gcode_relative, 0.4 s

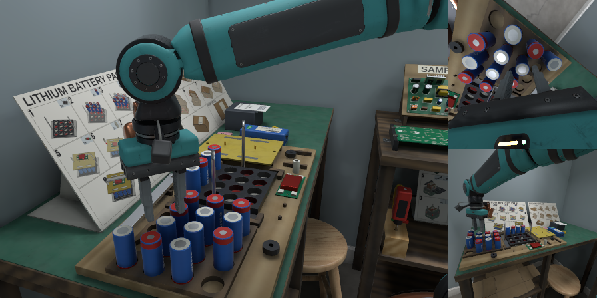R 595 319 915, 0 0 -100, 60 80 0, 40. Camera 289 711 1217, 42 -83 -38, -90 -45 -1

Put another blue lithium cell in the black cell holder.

G91 G1 X0.6 Y0.1 Z-16.0
